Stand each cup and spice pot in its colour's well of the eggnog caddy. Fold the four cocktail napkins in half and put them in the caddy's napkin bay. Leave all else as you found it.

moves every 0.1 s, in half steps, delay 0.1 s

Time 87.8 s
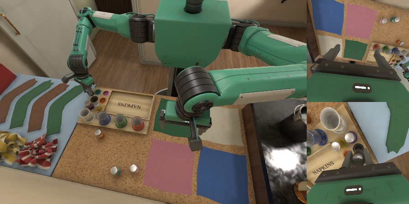C558 R395682377489598482414500551035e395620480 L519614292501600501402501519110e609572312

R503540501
R503526501
R501514502501500502500e497506493
Re498508496
hold
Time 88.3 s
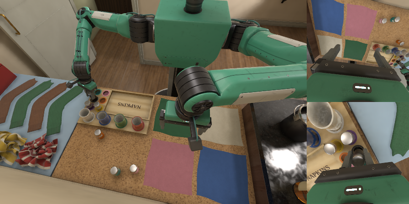C558 R395690377489598482414499551035e394619478 L519614292501600501402501519110e609572312

hold
hold
R502498499499500498500
R501500497
R503502496499500498500
R503504496499500498500
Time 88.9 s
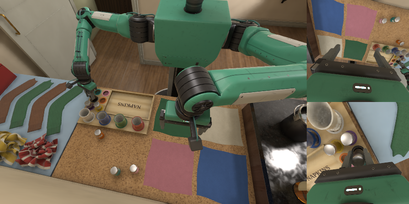C558 R395691377490598482414500551035e394619478 L519614292501600501402501519110e609572312

R502504499499500498500
R503506501
R503506501
R501506502
R501508502
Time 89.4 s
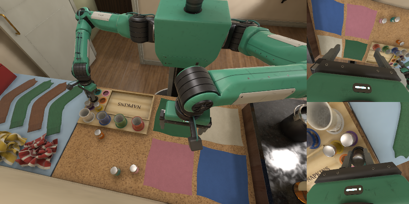C558 R395693376491598482414502551035e393619477 L519614292501600501402501519110e609572312

R503508501
R503508501
R503508501
R503506501
R503506501
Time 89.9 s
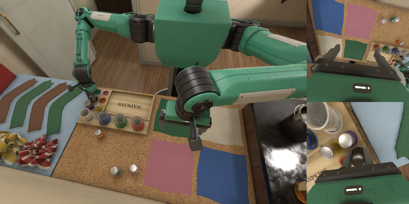C558 R395696376491598482414502551035e393618476 L519614292501600501402501519110e609571312

R502506504
R503498501
R501498502
hold
hold
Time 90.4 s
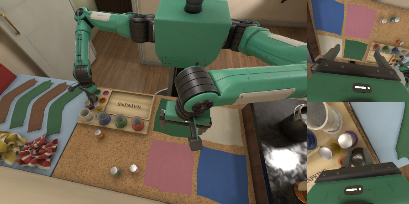C558 R395697376491598482414502551035e392618476 L519614292501600501402501519110e609572312

hold
hold
R504498503500500500515
hold
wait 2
R501490502
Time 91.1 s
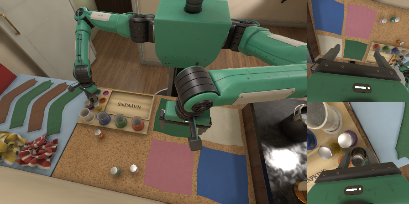C558 R395697376491598481414502551050e393618476 L519614292501600501402501519110e609571312

R501480502
R503466501
R503452501
R501442502e505504511
R503436501500500500506e504508505
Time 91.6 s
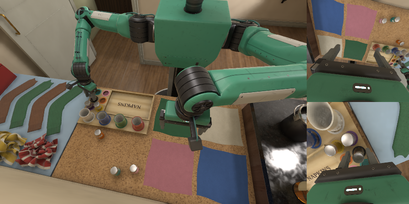C558 R395690376491598481414502551050e393618478 L519614292501600501402501519110e609571312

R505446493500502500500e497504493
R507462483502504499500e486500476
R514478469503506496500
R519488453503508496500
R525496437505510496500
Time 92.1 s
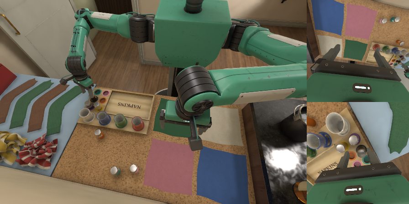C558 R397678372492598483416502554056e392618474 L519614292501600501402501519110e609572312

R530498425505514496500
R533496422506516495500
R535496421506514495500
R534496419506514495500
R535496416505516493500
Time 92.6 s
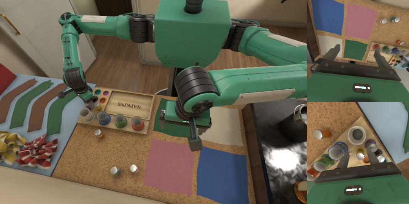C558 R404678352494599490423502564056e381610447 L519614292501600501402501519110e609571312

R535496416504516494500
R534498419505514496500e502468390
R533506422506514495500e507472392
R531514427505514496500
R528520440505510496500
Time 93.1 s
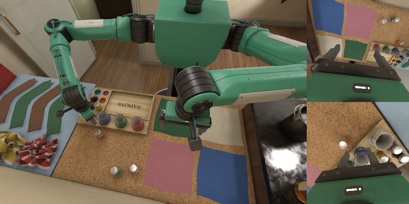C558 R413679329498600497434501575056e381602416 L519614292501600501402501519110e609572312

R521516452503508496500
R516508468501506497500
R509502482499504498500
R505498493
R504498500500500500500
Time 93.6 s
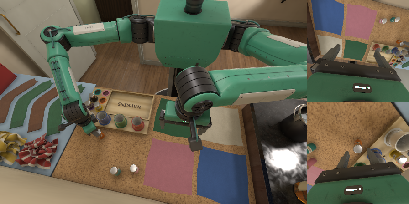C558 R418683317501600500439501580056e384602401 L519614292501600501402501519110e609572312

hold
hold
R501502502
R501508502
R502518504
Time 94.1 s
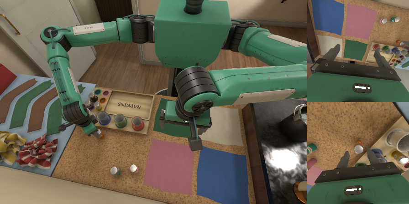C558 R418683317501600500439501580056e384602401 L519614292501600501402501519110e609572312

R502530504
R501540502501500502500
R503544501
R504540503e505508482
R502534504e506502481
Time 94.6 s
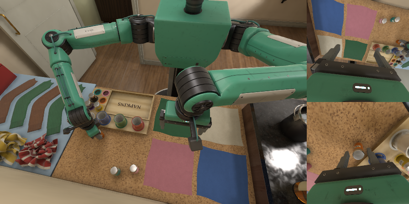C558 R418692317501600500439500580056e384605398 L519614292501600501402501519110e609572312

R501522502e505504487 Le495506498
R503512501501502502500
hold
hold
hold
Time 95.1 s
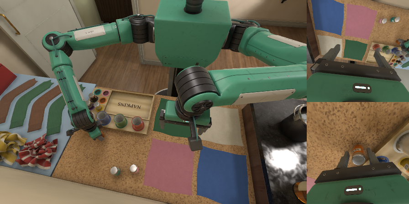C558 R418699317500600501440499580056e385606396 L519614292501600501402501519110e609572312

R501498502500500500496
hold
R503498501500500500496
R503496501
R503496501498500501496
hold
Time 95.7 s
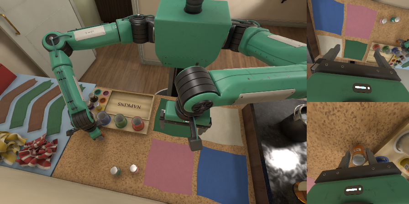C558 R418699317500600501440499580050e385606396 L519614292501600501402501519110e609572312

R502498504500500500496
hold
R501498502500500500496
hold
R503496501500500500496
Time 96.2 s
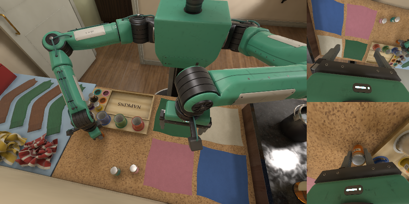C558 R418699317500600501440500580038e385606396 L519614292501600501402501519110e609572312

hold
R503498501500500500496
hold
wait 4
R501488502
R501478502
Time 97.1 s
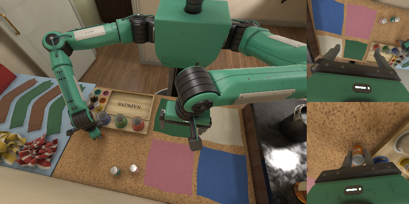C558 R418699317500600501440500580035e385606396 L519614292501600501402501519110e609572312

R504462503
R504446503
R503426501
R503416501
R502420504e498478510
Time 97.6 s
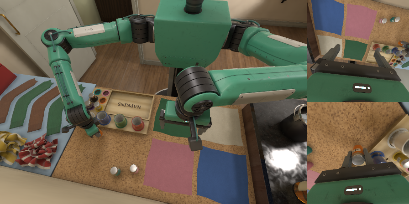C558 R418687317500600501440500580035e384603399 L519614292501600501402501519110e609572312

R503432505e498480510
R501452515e498484514
R498468528
R496480546
R496490564
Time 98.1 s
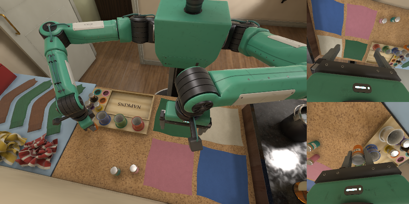C558 R417671320500600501440500580035e383599405 L519614292501600501402501519110e609572312

R492498580
R492498588
R492498593
R491498596
R491498596
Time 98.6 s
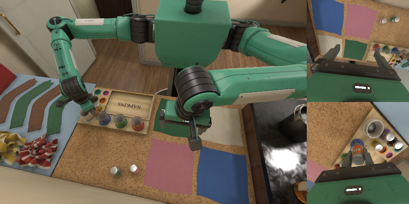C558 R415670342500600500440500580035e380604428 L519614292501600501402501519110e609572312

R491498596
R492498593
R493498586
R495506571e523528575
R496514555e521524557
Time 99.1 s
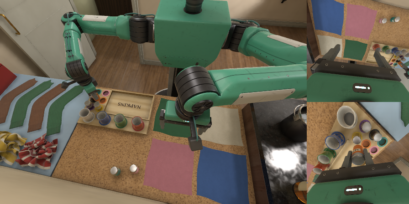C558 R412670367501600500440500580035e384613456 L519614292501600501402501519110e609572312

R497526535e514514533
R501540520e506504517
R502550508501500502500e499498503
R502554504
R501548502
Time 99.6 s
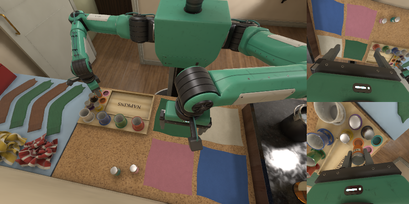C558 R411680376500600501440500580035e387617465 L519614292501600501402501519110e609572312

R501538502
R503526501
R502514499
hold
hold
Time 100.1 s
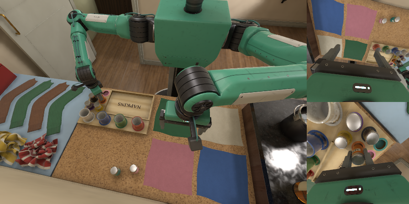C558 R411690376500600501440500580035e386615463 L519614292501600501402501519110e609572312

R504498503
hold
hold
hold
R501498502
R501502502
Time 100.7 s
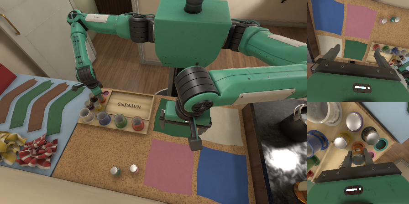C558 R411690376500600501440500580035e386615463 L519614292501600501402501519110e609572312

R502506504499500498500
R502506504
R502504504
R503506501
R503508501
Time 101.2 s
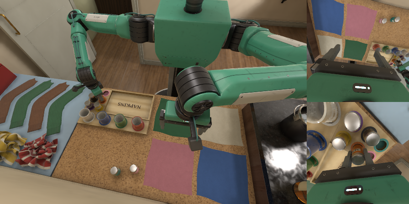C558 R411692376501600500440500580035e387615464 L519614292501600501402501519110e609572312

R501508502
R501506502
R503506501
R503508501
R501508502
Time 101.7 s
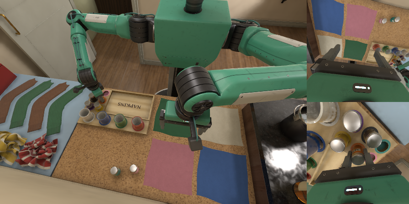C558 R411694376501600500440500580035e386615463 L519614292501600501402501519110e609572312

R501508502
R503506501
R503498501
hold
hold
hold
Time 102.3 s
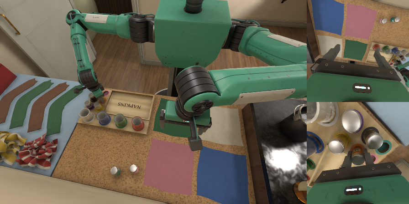C558 R411696376501600501440500580035e386614462 L519614292501600501402501519110e609572312

hold
hold
R503498501500500500515
hold
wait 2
R501488502
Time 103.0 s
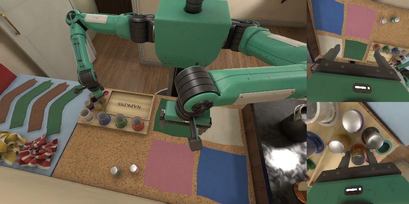C558 R411696376501600501440500580050e386614462 L519614292501600501402501519110e609572312

R501478502
R502462504
R501448502
R503438501
R504436498500500500506
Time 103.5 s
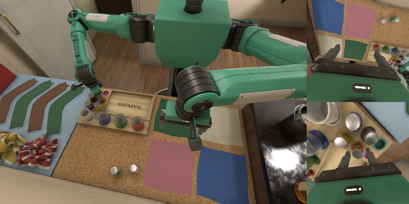C558 R411687376501600500440500580050e387615464 L519614292501600501402501519110e609572312

R505450488500498500500
R510466475500496500500
R517482456500496500500
R522492440500494500500
R529496426500492500500
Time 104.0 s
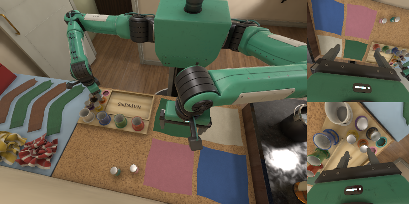C558 R413678369501600500438500578056e385613459 L519614292501600501402501519110e609572312

R532496415497492499500
R532498411497490499500
R532498411500490500500e493468385
R532496411500490500500e498470385
R532494411498492501500e507472390
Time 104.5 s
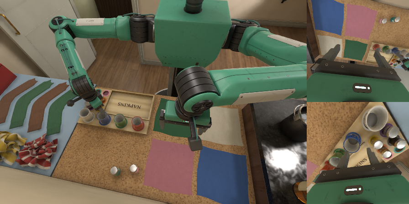C558 R421677345501600501431501573056e380606430 L519614292501600501402501519110e609572312

R533498413498492501500e514476391
R531494412497490499500e518480400
R532496411497490499500e524484399
R533496413498490501500
R533496413498490501500
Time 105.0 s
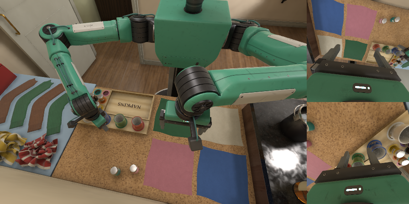C558 R430677320501600500425501566056e384599401 L519614292501600501402501519110e609571312

R533496413499492498500
R531496412500492500500
R531496412498490501500e547496413
R533496413498490501500e549498418
R531496414498490501500e553504421
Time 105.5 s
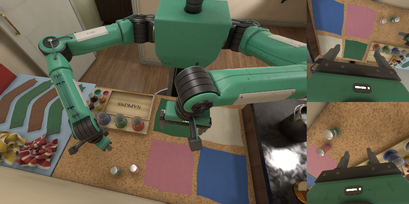C558 R438677295502600500419501559056e394598377 L519614292501600501402501519110e609571312

R532504415498492501500e556510424
R530514419497492499500e558516427
R526526430499492498500
R520534446500494500500
R514528464498496501500
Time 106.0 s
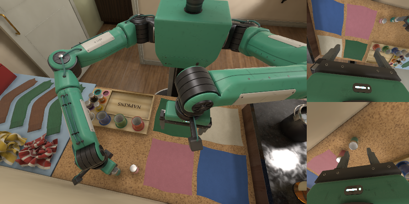C558 R446682272502600501415502552056e409601358 L519614292501600501402501519110e609571312

R508516480
R505506493
hold
R501496502
hold
hold
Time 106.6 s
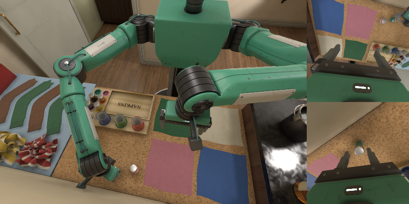C558 R447685268502600500414502551056e414604353 L519614292501600501402501519110e609571312

hold
R501504502
R501514502
R500528504501500502500
R500538504
R501542506499500503500
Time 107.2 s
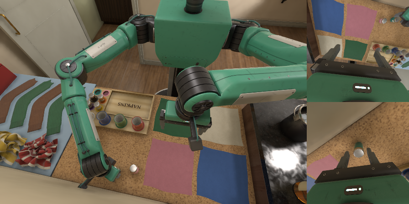C558 R447690268501600500414501551056e414606352 L519614292501600501402501519110e609571312

R501540506499500503500
R500530504
R502518504501500502500e513508489
R503506501
hold
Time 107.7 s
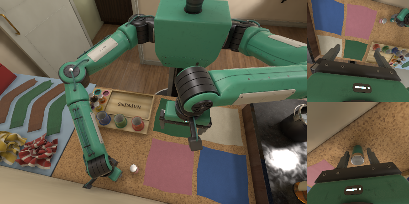C558 R447699269500600500414499551056e415611351 L519614292501600501402501519110e609571312

hold
R501496502500500500496
hold
hold
R502498504500500500496
hold
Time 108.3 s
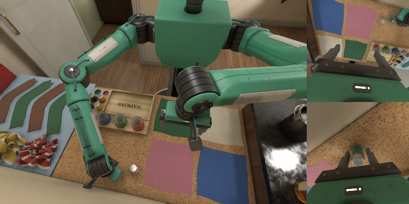C558 R447699269500600501414499551052e416611351 L519614292501600501402501519110e609571312

R501498502498500501496
hold
R503496501500500500496
hold
R504498503500500500496
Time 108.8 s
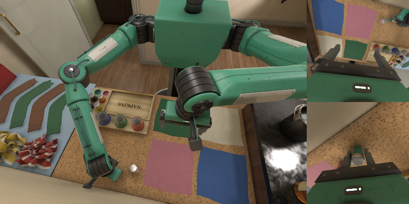C558 R446699269500600500414500551040e415611351 L519614292501600501402501519110e609571312

hold
R501498502500500500496
hold
R501496502500500500496
hold
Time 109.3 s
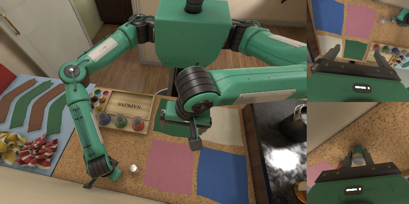C558 R447699269500600500414500551035e415611351 L519614292501600501402501519110e609571312

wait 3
R501490502
R503480501
R504464503
R504446503
R502430504
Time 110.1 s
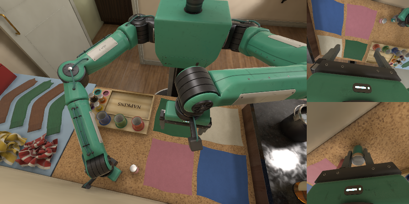C558 R447696269500600500414500551035e415609352 L519614292501600501402501519110e609571312

R501418502e499460503
R501422506
R500432513
R493450526
R488462539
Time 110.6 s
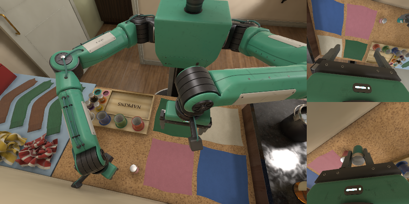C558 R446675270500600500414500551035e412599355 L519614292501600501402501519110e609571312

R481480558
R475490572e457488550
R470496581
R470496586
R469500588
